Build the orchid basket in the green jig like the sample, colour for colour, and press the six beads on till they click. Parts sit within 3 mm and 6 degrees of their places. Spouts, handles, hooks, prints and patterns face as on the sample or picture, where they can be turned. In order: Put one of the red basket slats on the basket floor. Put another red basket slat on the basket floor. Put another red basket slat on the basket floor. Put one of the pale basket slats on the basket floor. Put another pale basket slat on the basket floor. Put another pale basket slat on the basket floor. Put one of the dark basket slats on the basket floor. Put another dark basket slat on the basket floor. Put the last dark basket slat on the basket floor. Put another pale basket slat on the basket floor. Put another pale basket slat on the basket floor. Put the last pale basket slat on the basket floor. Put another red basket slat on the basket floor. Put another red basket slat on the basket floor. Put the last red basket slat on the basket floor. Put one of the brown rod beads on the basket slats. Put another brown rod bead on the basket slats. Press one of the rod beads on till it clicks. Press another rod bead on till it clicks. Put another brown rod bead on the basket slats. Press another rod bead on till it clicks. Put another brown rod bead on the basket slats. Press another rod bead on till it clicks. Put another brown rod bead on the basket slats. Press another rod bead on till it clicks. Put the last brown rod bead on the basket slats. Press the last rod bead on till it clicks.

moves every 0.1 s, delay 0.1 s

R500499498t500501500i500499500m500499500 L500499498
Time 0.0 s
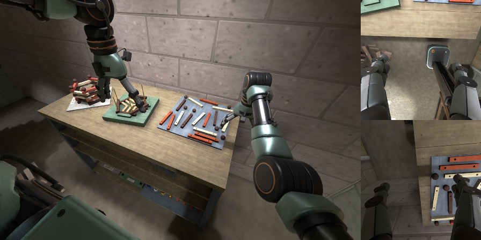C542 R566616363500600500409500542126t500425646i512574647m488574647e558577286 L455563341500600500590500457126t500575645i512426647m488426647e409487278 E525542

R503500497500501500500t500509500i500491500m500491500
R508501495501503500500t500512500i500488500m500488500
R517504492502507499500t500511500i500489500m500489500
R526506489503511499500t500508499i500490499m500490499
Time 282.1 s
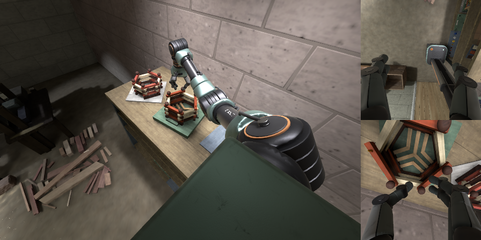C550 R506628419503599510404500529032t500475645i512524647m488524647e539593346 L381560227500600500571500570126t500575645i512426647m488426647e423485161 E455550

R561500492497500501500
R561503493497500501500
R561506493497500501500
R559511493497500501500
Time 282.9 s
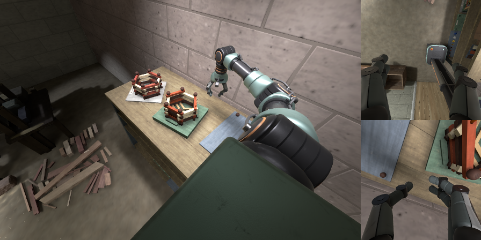C550 R558638414500600501404500529032t500475645i512524647m488524647e583578338 L380560227500600500571500571126t500575645i512426647m488426647e423485162 E455550

R555525492499500500500
R552527491499500500500
R551530491
R544531491
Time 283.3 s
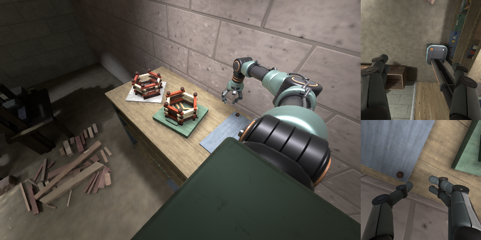C550 R579649412500600499404500529032t500475645i512524647m488524647e590571336 L380560227500600500571500571126t500575645i512426647m488426647e423485162 E455550

R536530491
R526526493
R518520495501500500500
R510513496
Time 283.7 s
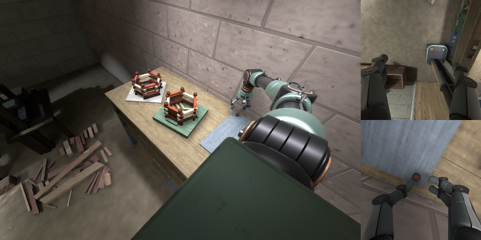C550 R594662409499600499404500529032t500475645i512524647m488524647e589577334 L380560227500600500571500571126t500575645i512426647m488426647e422485162 E455550

R505506497
R502502498
hold
hold
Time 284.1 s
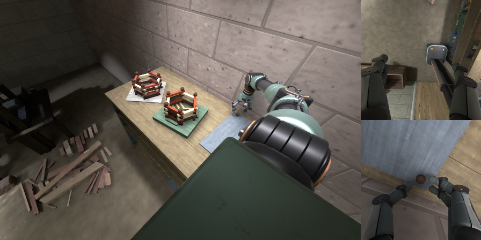C550 R596665408499600500404500529032t500475645i512524647m488524647e588580334 L380560227500600500571500570126t500575645i512426647m488426647e423485162 E455550

hold
hold
hold
R499498499
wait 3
R501501499
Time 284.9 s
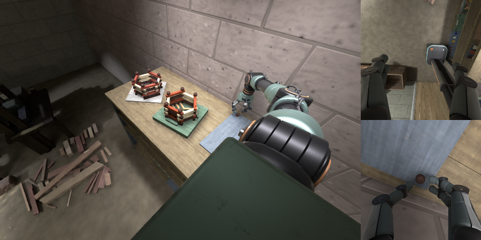C550 R596664409500600500404500529032t500475645i512524647m488524647e588580334 L380560227500600500571500570126t500575645i512426647m488426647e423485162 E455550

R502505499
R502509499
R501511499t500502500i500497500m500497500
R500510499t500504499i500496499m500496499
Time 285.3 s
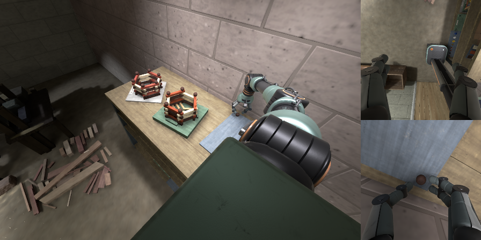C550 R596667409499600500404500529032t500475645i512524647m488524647e586583334 L380560227500600500571500570126t500575645i512426647m488426647e423485162 E455550

R500509498t500503500i500496500m500497500
R500506498t500504500i500495500m500495500
R500503498i500496500
Rt500504500i500496500m500495500
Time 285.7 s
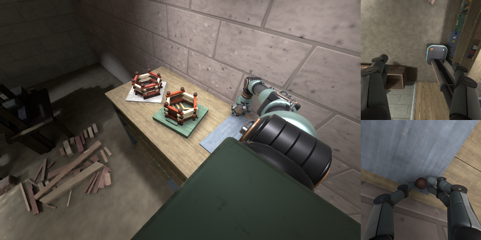C550 R596672408499600500404500529023t500479645i512519647m488520647e583586335 L380560227500600500571500570126t500575645i512426647m488426647e423485162 E455550

R500499499t500501500i500499500m500499500
Rt500508497i500493498m500493498
Rt500515494i500488496m500489496
R500498499t500516493i500487495m500487495
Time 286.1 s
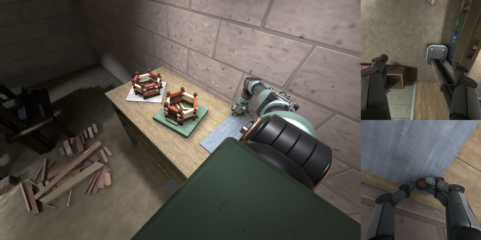C550 R596672409500600500404500529017t500482645i512516646m488516646e582586335 L380560227500600500571500570126t500575645i512426647m488426647e423485162 E455550

R501494499t500515494
R500488499t500514495
R497480499t500513495i500489496m500489496
R493475499500500499500
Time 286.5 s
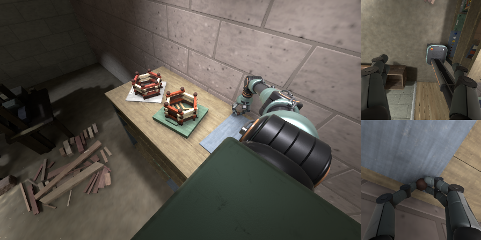C550 R596669409500600500404500529015t500483644i512515646m488515646e584585334 L380560227500600500571500570126t500575645i512426647m488426647e423485162 E455550

R483473499499500499500t500512496i500490497m500490497
R472474499498500499500i500491497m500491497
R461473500497500499500t500511496
R451470500497500499500i500492497m500492497
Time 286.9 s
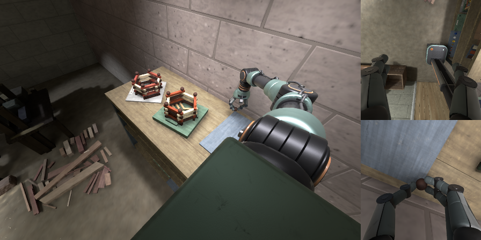C550 R587658409502600498404502529015t500483645i512515646m488515646e590577334 L380560227500600500571500570126t500575645i512426647m488426647e422485162 E455550

R448467499497500500500t500509496i500493497m500493497
R448464496t500509497i500493498m500493498
R448465493t500508497i500494498m500494498
R448467489
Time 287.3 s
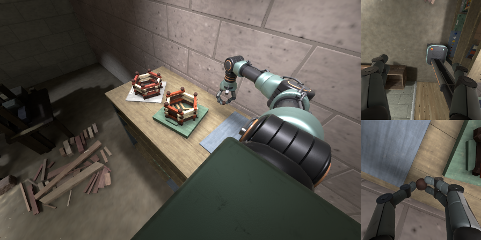C550 R561642408502600495404504529016t500483645i512515646m488516646e587576337 L380560227500600500571500570126t500575645i512426647m488426647e423485162 E455550

R444472487501500501500
R443478486
R447486487502500501500
R450493488502500502500
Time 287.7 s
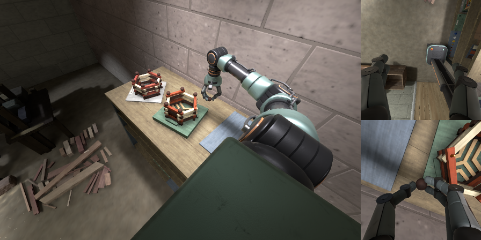C550 R537632403502600497404502529016t500483645i512515646m488516646e579584339 L380560227500600500571500570126t500575645i512426647m488426647e423485162 E455550

R462500489502500501500
R472504490502500501500
R483504493
R491502496501500501500
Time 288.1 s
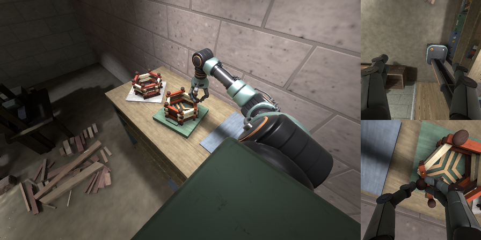C550 R524633400500600499404501529016t500483645i512515646m488516646e572592338 L380560227500600500571500570126t500575645i512426647m488426647e423485162 E455550

R497501498
hold
hold
hold
hold
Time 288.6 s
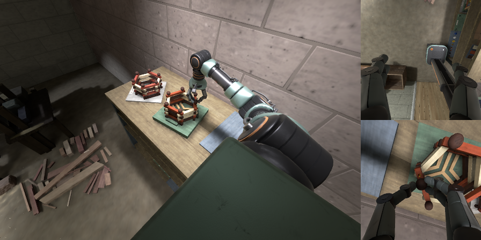C550 R522634399500600500404500529016t500483645i512515646m488516646e570593338 L380560227500600500571500570126t500575645i512426647m488426647e423485162 E455550

hold
R501499498
hold
hold
R501499499
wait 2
R501499496
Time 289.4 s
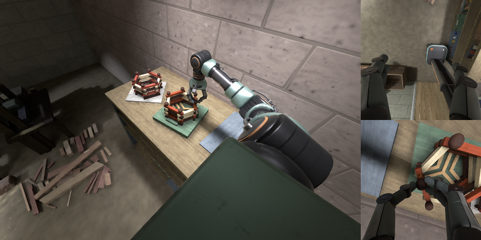C550 R523634399500600500404500529016t500483645i512515646m488516646e571593338 L380560227500600500571500570126t500575645i512426647m488426647e423485162 E455550

R501499493
R500500492
R500501492
R501501494
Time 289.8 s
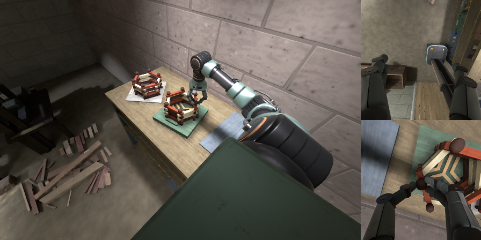C550 R523635397500600500404500529016t500483645i512515646m488516646e573593337 L380560227500600500571500570126t500575645i512426647m488426647e423485162 E455550

R501501497
R500502499
R500503499
R500503499
